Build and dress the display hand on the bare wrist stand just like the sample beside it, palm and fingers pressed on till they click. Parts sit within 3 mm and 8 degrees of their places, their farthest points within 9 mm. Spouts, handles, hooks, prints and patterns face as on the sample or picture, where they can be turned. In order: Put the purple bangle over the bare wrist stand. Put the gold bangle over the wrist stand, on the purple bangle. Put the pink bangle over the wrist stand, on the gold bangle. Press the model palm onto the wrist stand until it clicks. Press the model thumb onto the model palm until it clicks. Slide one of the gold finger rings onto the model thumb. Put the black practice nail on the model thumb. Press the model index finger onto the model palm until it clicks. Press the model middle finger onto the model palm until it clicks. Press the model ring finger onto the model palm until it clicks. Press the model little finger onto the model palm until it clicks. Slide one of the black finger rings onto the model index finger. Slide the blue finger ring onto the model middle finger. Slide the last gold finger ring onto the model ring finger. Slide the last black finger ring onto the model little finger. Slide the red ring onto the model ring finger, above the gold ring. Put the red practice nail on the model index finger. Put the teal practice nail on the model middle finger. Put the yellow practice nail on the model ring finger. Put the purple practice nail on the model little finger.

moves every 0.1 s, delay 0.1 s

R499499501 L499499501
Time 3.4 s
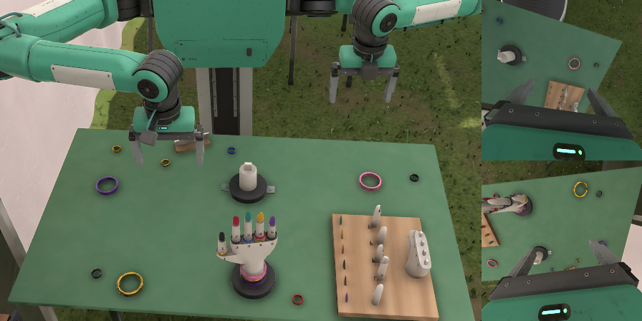C546 R460709449499600500400499499110e375666486 L561707496500600500600500502110e638667545

R499497501 L499497501
R499491501e501493499 L499491501e499491498
R499483501e501484499 L499483501e499482498
R499476501e501478500 L499476502e499477498
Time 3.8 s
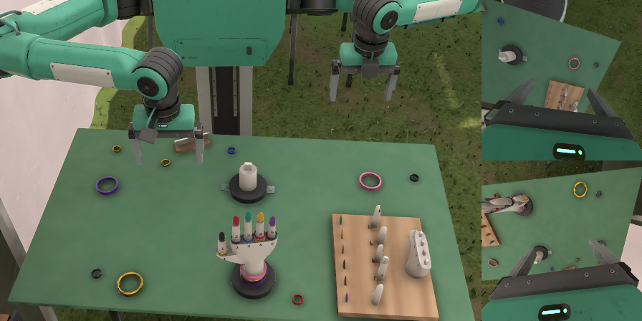C546 R460705448499600500400499499110e375662486 L561703496500600500600500502110e638663545

R499472502e501477500 L499472502e499478498
R499475501e501479500 L499475501e499479498
R499480501e501482499 L499480501e499480498
R499481501e501482499 L499480501e499480498
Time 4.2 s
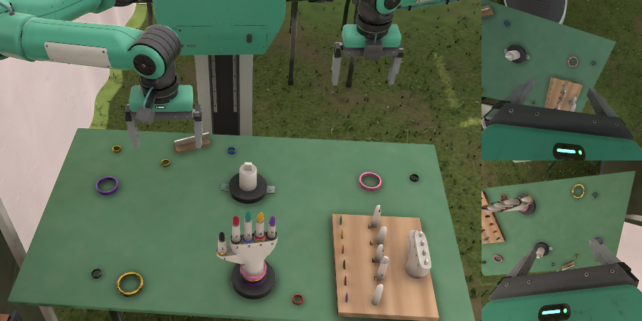C546 R460695449499600500400499499110e375653486 L561693496500600500600500502110e638654545

R499479501e501481499 L499479501e499480498
R499479501e501481499 L499479501e499480498
R499481501e501482499 L499480501e500480498
R499485501e500482499 L499484501e500480499
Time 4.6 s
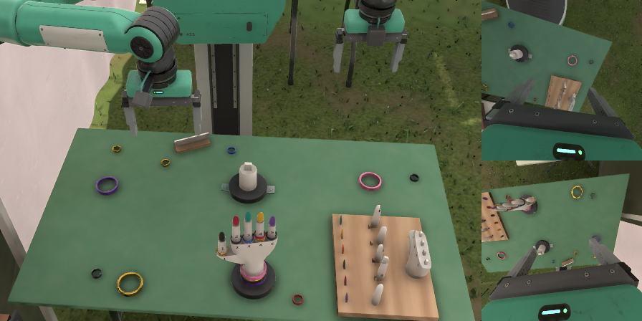C546 R460686449499600500400499499110e375644486 L561684496500600500600500502110e638645545

R499491501e500489499 L499491501e500487499
hold
hold
hold
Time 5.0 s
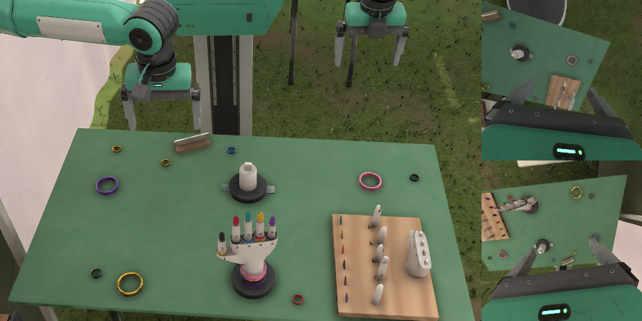C546 R460684449499600500400499499110e375641486 L561682496500600500600500502110e638642545

hold
hold
B498505493
B493517477
B488531460
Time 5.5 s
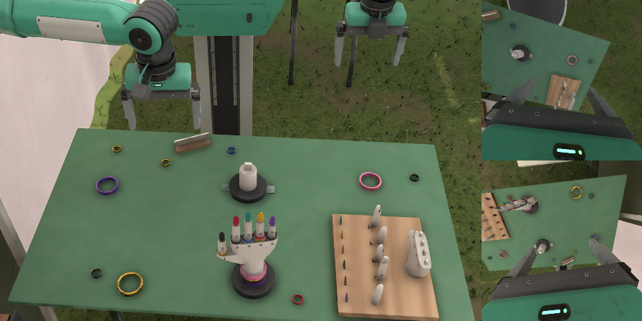C546 R458684449499600500400499500110e375641490 L560682495500600500600500500110e640642542

B486538451
B486536453
B489527465
B495513483
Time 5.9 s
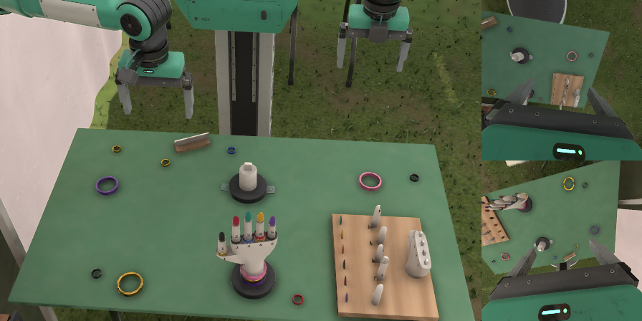C546 R456684460499600500401499514110e377641511 L563682492499600500599501487110e647642527

hold
hold
L498499502
hold
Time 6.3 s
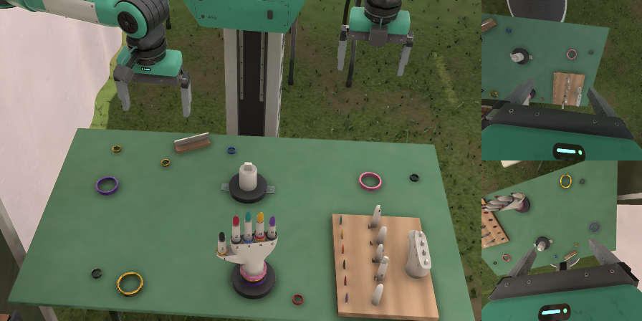C546 R453685460499600500401499516110e377641512 L561682490500600500599500485110e646642525

hold
hold
hold
hold
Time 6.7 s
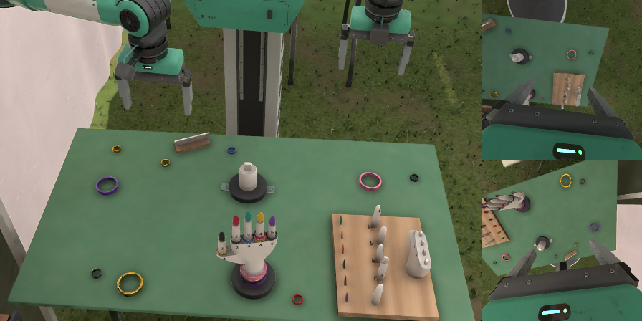C546 R455684461499600500401499515110e377641511 L563682491500600500599500485110e647642526

hold
R498496503 L501494502
R495495505 L504489502
R488505509 L511485502
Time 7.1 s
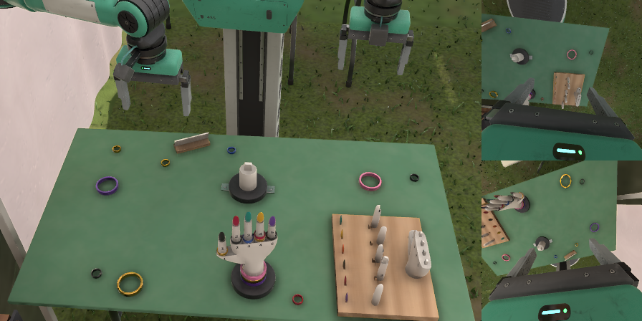C546 R454683461499600500401499515110e376641512 L563680491500600500599500485110e647642527

R482520513500500500467 L518484503
R477532517 L521485504
R475538519 L520488503
R473541519 L515494502
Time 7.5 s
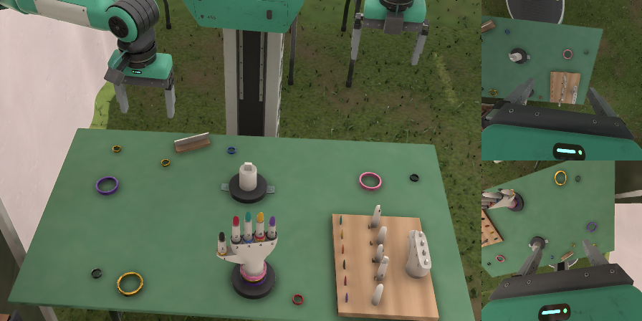C546 R446693467499600500401499516077e367648519 L571674491499600500599500485110e651645533

R474542518 L509500502
R475542517500500499500e479519521 L503502501
R475542517
R475542518
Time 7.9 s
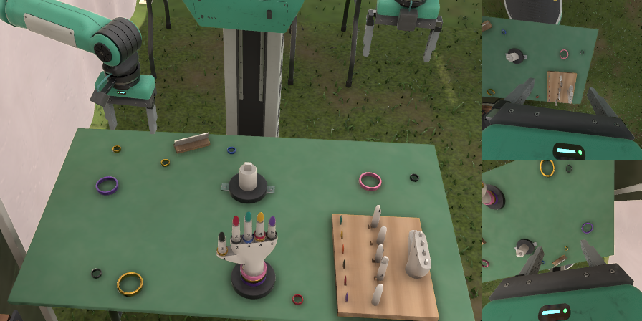C546 R435712474500600500401500516077e357657528 L574674491500600500599500485110e652646535

R476542518
R476542517
R476542517
R477543517
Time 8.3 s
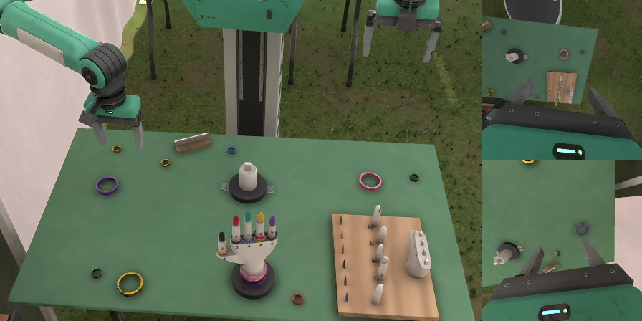C546 R425731481500600500401500515077e350665539 L574674491500600500599500485110e652646535

R478543516e490513519
R478543516
R479541515
R482538513
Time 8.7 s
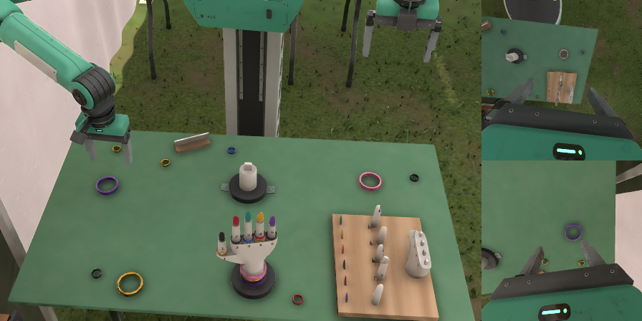C546 R415751488500600500401500515077e346671547 L574674491500600500599500485110e652646535

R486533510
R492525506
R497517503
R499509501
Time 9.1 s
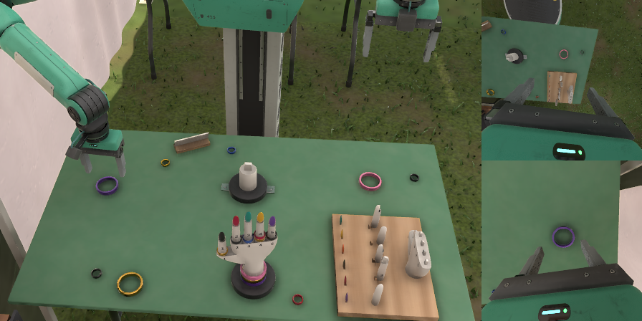C546 R410764491499600500401500515077e346676550 L574674491500600500599500485110e652646535

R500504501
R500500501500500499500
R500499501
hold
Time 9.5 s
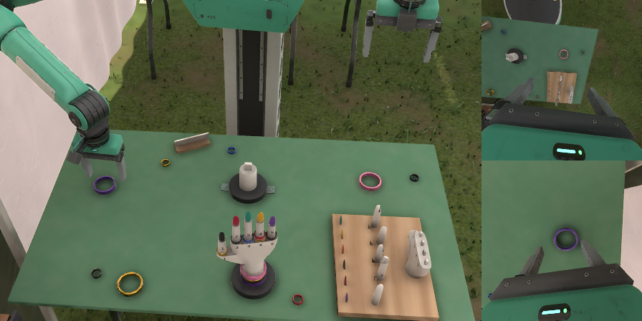C546 R410766491500600500401500515077e346676550 L574674491500600500599500485110e652646535

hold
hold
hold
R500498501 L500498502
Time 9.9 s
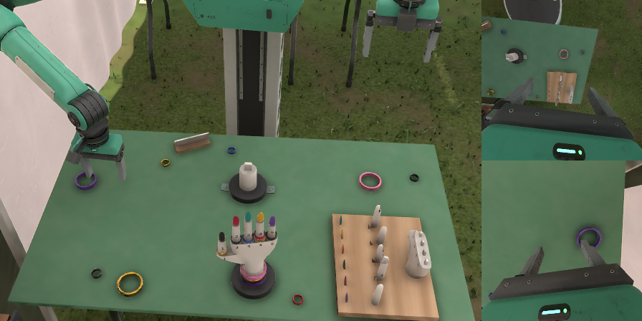C546 R410766491500600500401500515077e346676550 L574674491500600500599500485110e652646535

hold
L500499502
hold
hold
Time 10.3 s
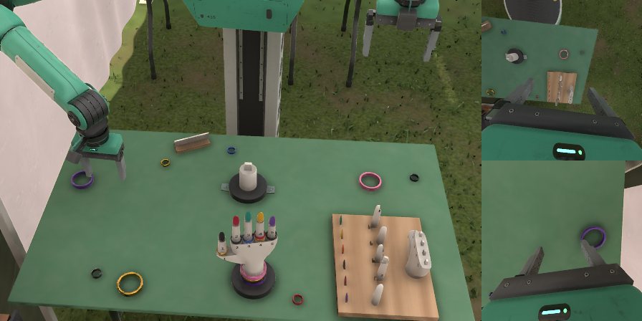C546 R410766491500600500401500515077e346676550 L574674492500600500599500485110e652646535

R499495502
R496491503
R487492504
R478496506
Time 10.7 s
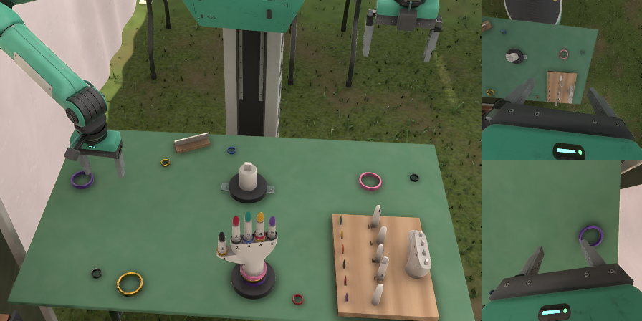C546 R407763492500600500401500515077e344675553 L574674491500600500599500485110e652646535

R471499508
R469502509
R474504508
R481506506
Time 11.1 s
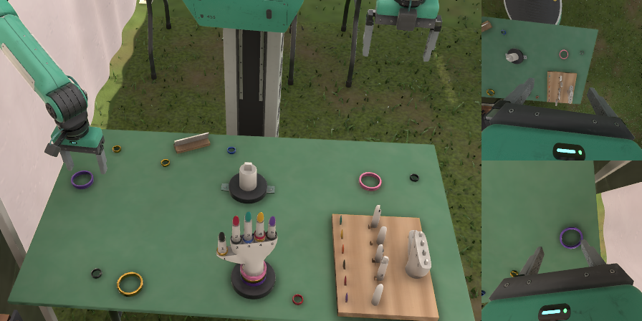C546 R395764495500600500401500515077e341673562 L574674492500600500599500485110e652646535

R490508503e499498502
R497509502
R500506500
R500503501
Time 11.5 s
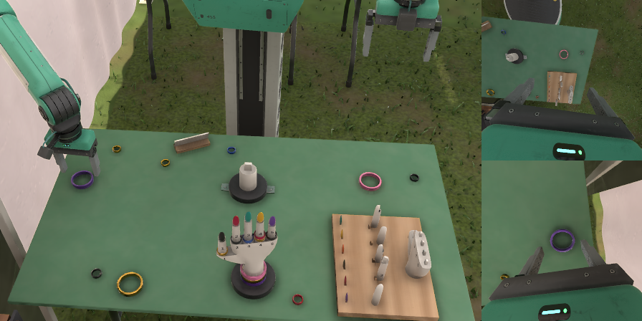C546 R392768496500600500401500515077e340673563 L574674491500600500599500485110e652646535

R500501501
hold
hold
hold
R499506501
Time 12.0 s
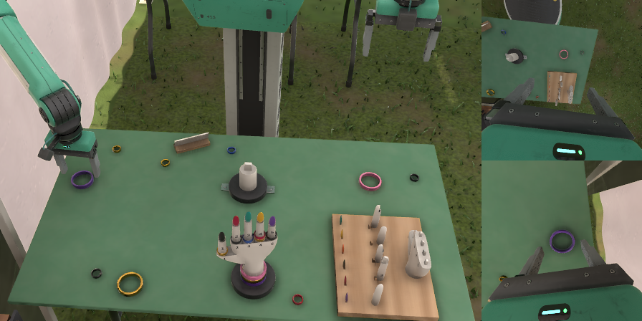C546 R392768496500600500401500515077e340673563 L574674491500600500599500485110e652646535

R498513502
R499514502
R499511501
R499506501
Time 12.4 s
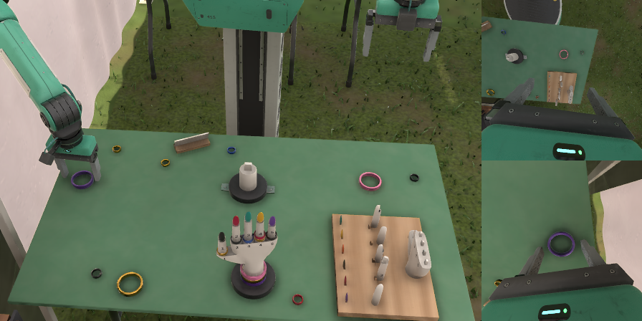C546 R392773496500600500401500515077e341675562 L574674491500600500599500485110e652646535

hold
hold
R501499500499500501474
hold
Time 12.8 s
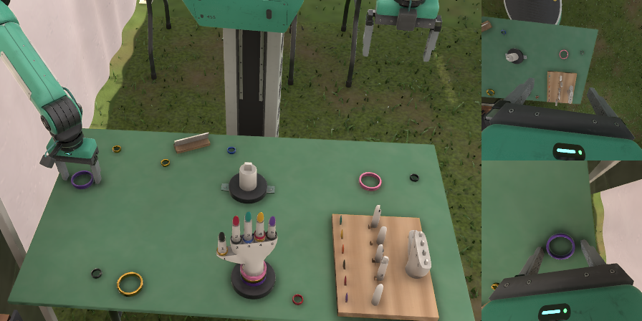C546 R392774496500600500401500515075e341675562 L574674492500600500599500485110e652646535

R500500501500500500500
hold
hold
hold
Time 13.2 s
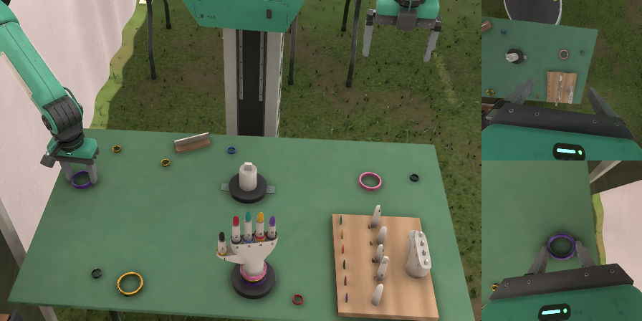C546 R392774496500600500401500515054e341675562 L574674492500600500599500485110e652646535

R503491501
R509483501
R522477500
R536476499500499500500
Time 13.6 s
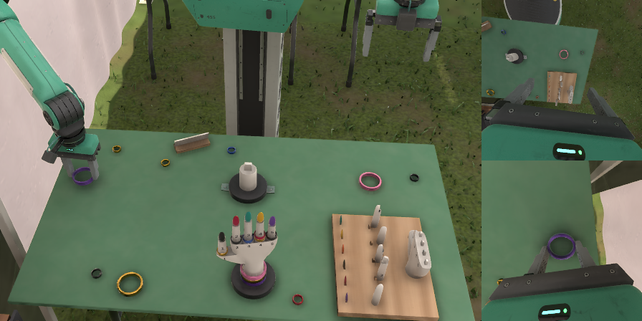C546 R396768496500600500401500515054e341674561 L574674492500600500599500485110e652646535

R545477499
R549479499501499500500e512499468
R550480499501498500500
R550481499
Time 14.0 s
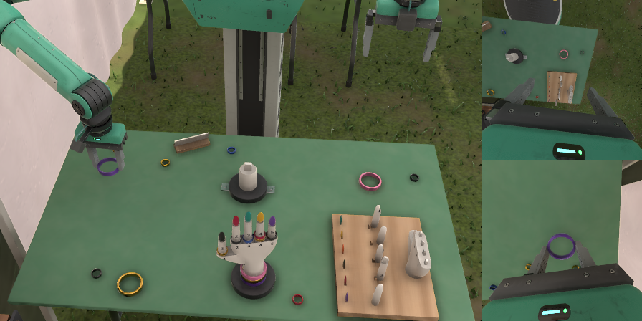C546 R417759495499600500401499513054e346674548 L574674491500600500599500485110e652646535

R550482499
R550483498500499499500
R551484499500498499500
R551485499
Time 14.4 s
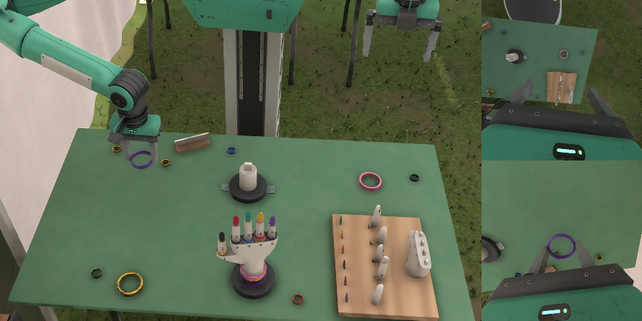C546 R439752494500600500401500512054e357676532 L574674491500600500599500485110e652646535

R551485499500499500500e535500460
R551485498500498500500
R551486498
R551487499500499500500
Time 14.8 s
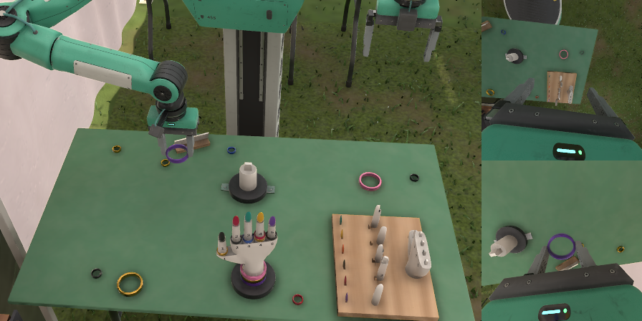C546 R462746492500600500400500510054e373676515 L574674491500600500599500485110e652646535

R551488499
R551489499500499500500
R550491499499498500500
R547493499
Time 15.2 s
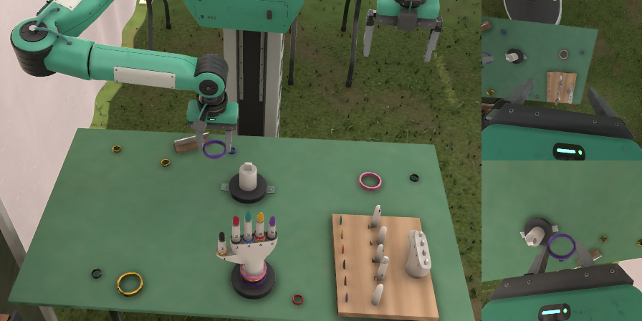C546 R485741491499600500400499508054e393677502 L574674491500600500599500485110e652646535

R540498499500499499500
R530503499500499499500
R517508500
R506511501
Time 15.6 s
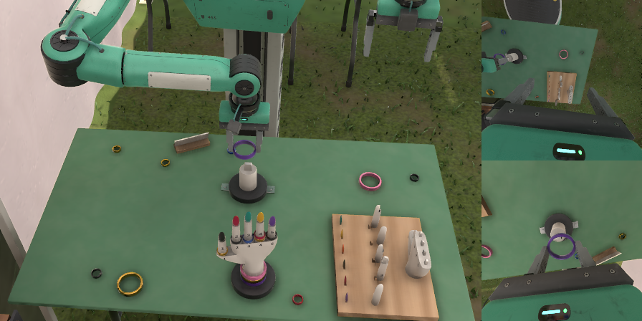C546 R499742490499600500400499507054e406679497 L574674491500600500599500485110e652646535

R501508501
R499504501
R499501501
hold
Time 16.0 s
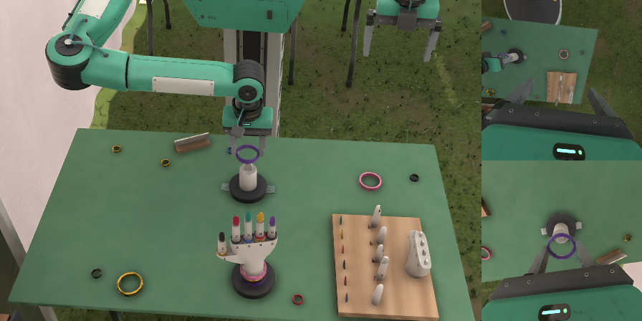C546 R500745490500600500400500507054e407681497 L574674491500600500599500485110e652646535

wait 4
R498499502
hold
hold
hold
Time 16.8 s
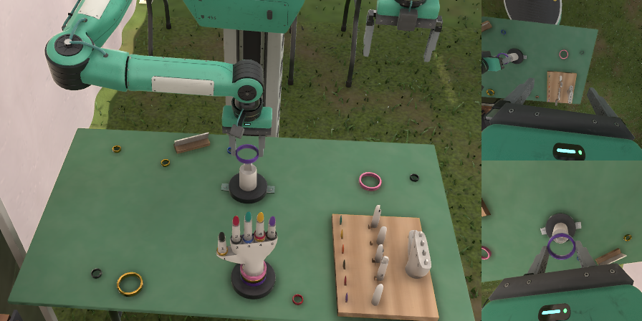C546 R499745491500600500400500507054e406681497 L574674491500600500599500485110e652646535

R499506499
R499514498
R499520499
R500524500
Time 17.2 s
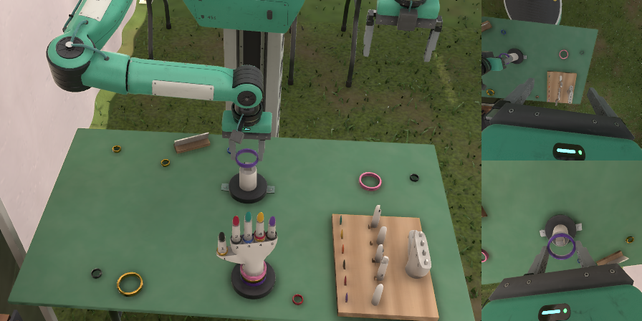C546 R499751490499600500400499507054e407683498 L574674491500600500599500485110e652646535

R500527500
R499530501
R499528501
R499526502
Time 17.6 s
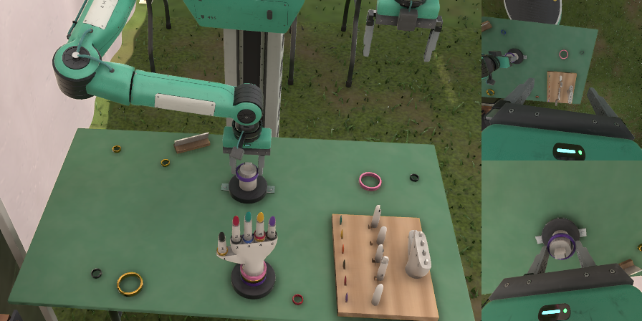C546 R499763490500600500400500507054e408690499 L574674491500600500599500485110e652646535

R499520501
R499515501500500500515
R499508501
hold
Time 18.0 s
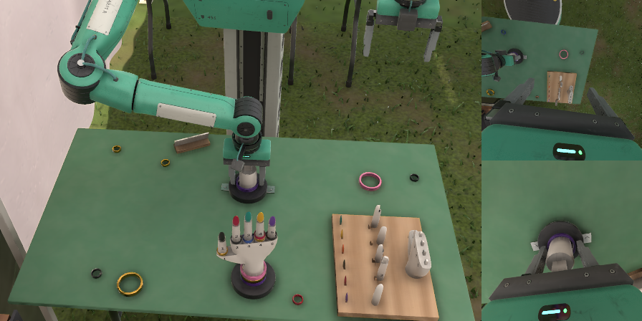C546 R499770490500600500400500507069e409694500 L574674491500600500599500485110e652646535

R499499501
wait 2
R499489501
R499478501
R500466501
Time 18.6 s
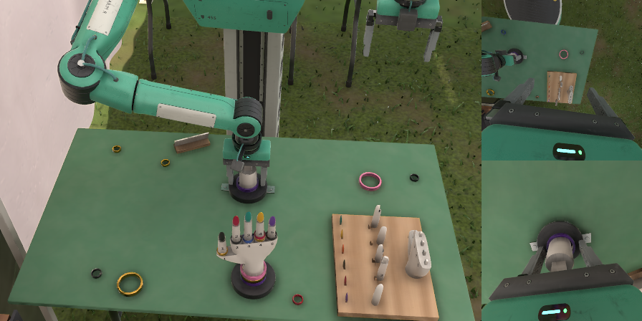C546 R499767490500600500400500507069e408691500 L574674491500600500599500485110e652646535

R499459500
R497461498
R493468494
R485476483
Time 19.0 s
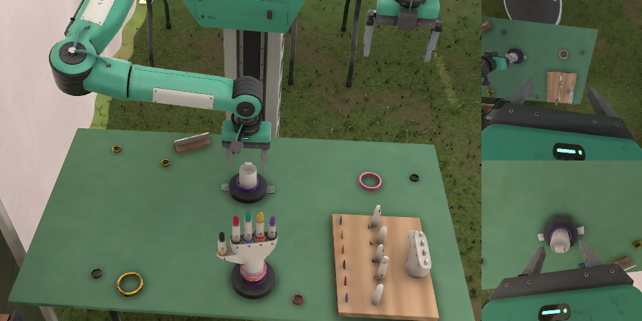C546 R498752489500600500400500507069e406683498 L574674491500600500599500485110e652646535

R475484473500500500508
R468491466
R465497463
R465501462
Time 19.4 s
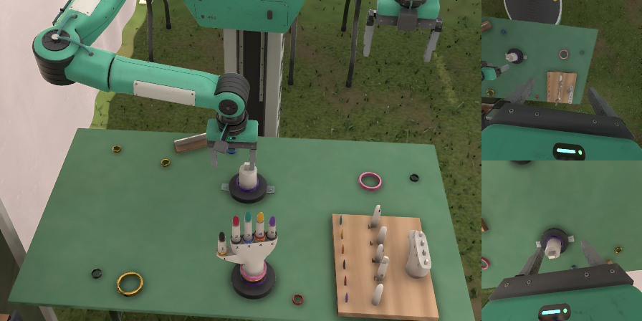C546 R487746476500600500400500507077e396678500 L574674491500600500599500485110e652646535

R466503462499500500500
R466505462
R465506462
R465508462
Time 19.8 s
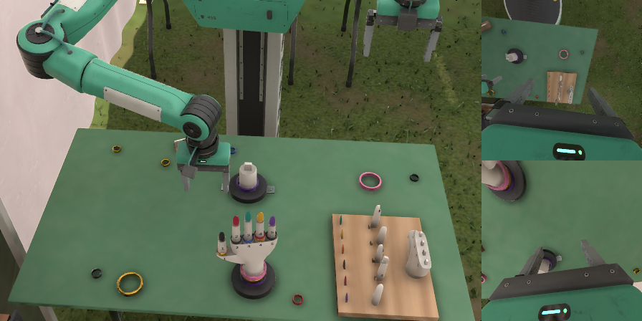C546 R472748460500600500400500506077e390677503 L574674491500600500599500485110e652646535

R465509462
R466509462
R466510462
R466511463
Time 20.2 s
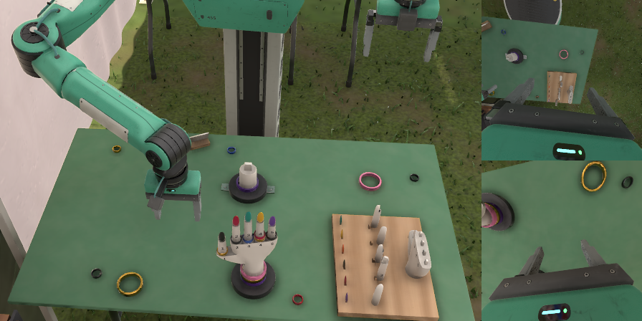C546 R457752443500600501400500506077e389678504 L574674491500600500599500485110e652646535

R466512463498500500500
R467514463
R468516465
R473517471
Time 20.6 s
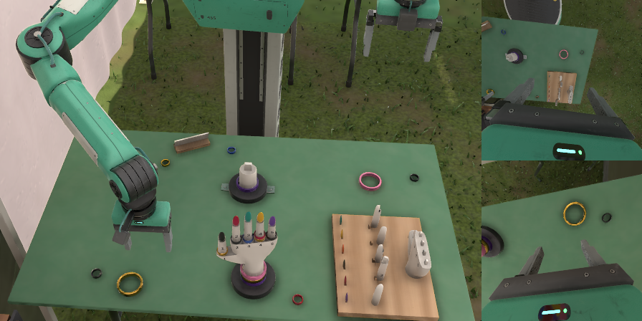C546 R442758427500600500400500506077e393682503 L574674491500600500599500485110e652646535

R480517478499500501500
R489516488
R496514496
R499509499
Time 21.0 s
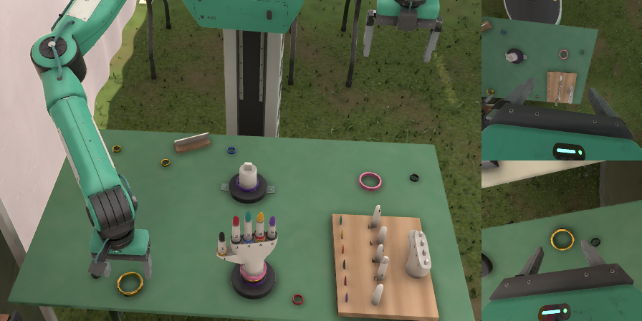C546 R435766418500600501400500506077e399685501 L574674491500600500599500485110e652646535

R499504501
hold
hold
R500499501
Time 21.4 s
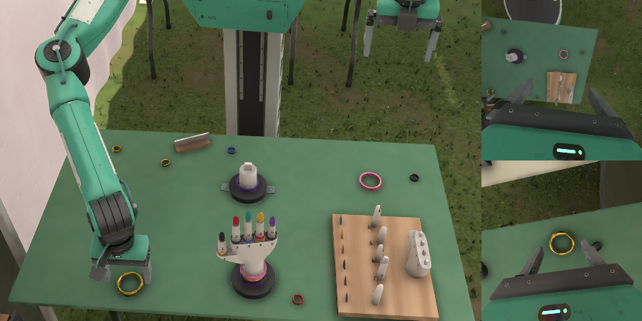C546 R434768418500600500400500506077e399686501 L574674491500600500599500485110e652646535

hold
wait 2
R499506503
R499512504
R499514504
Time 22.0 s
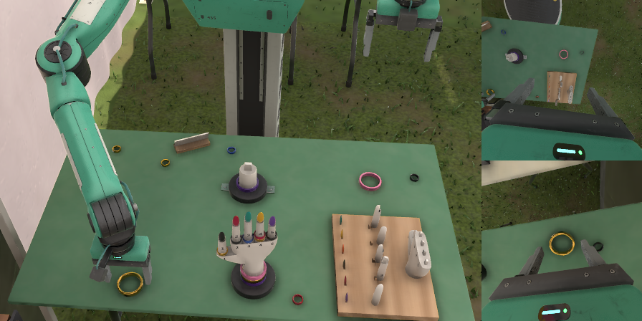C546 R434771419500600500400500507077e400688501 L574674491500600500599500485110e652646535

R499511502
R499506501
hold
hold
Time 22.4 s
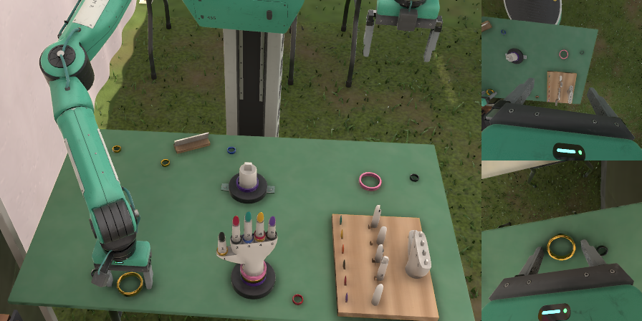C546 R434774419500600500400500507077e401689502 L574674491500600500599500485110e652646535

R500499502500500500474
hold
hold
hold
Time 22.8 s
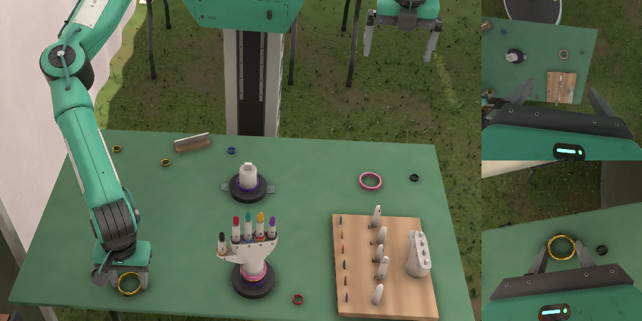C546 R434774419500600500400500507054e401689502 L574674491500600500599500485110e652646535

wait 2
R502491503
R505482508
R513476518
R523475528
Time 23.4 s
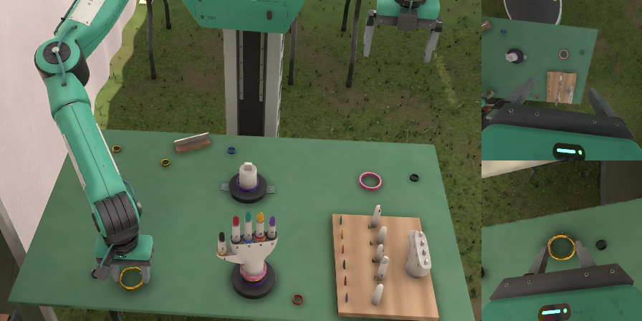C546 R438768423499600500400499507054e396686503 L574674491500600500599500485110e652646535

R529477535
R532478538501500499500
R533480539
R533481539
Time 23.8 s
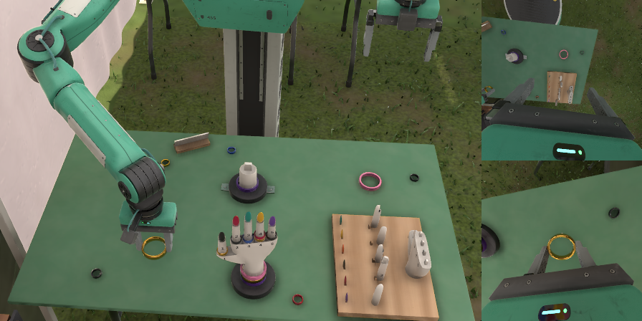C546 R451759437500600499400500507054e389681505 L574674491500600500599500485110e652646535

R534483540
R534484540
R534484540
R534484540
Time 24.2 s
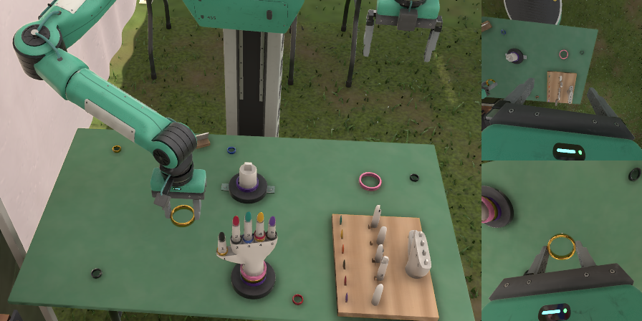C546 R467752454500600499400500507054e389679504 L574674491500600500599500485110e652646535

R534485540
R534486540501500500500
R534487540
R534489540
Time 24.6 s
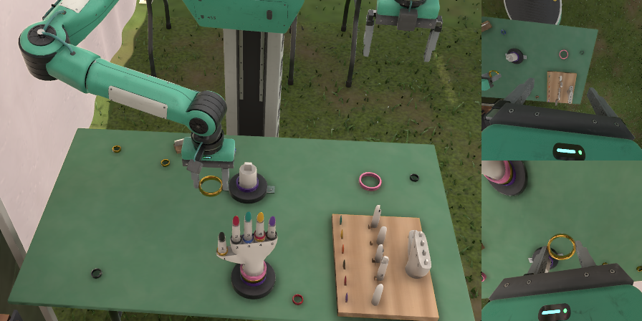C546 R482746471500600499400500507054e394678501 L574674491500600500599500485110e652646535

R533491539
R531493537
R526498531
R520504524
